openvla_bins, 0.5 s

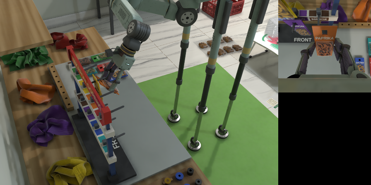R -122 -41 1196, -49 78 40, -44 -61 65, 57. Base. Camera 1742, 0 -73 -68

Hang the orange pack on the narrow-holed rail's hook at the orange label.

164 146 51 96 85 174 118 128 128 128
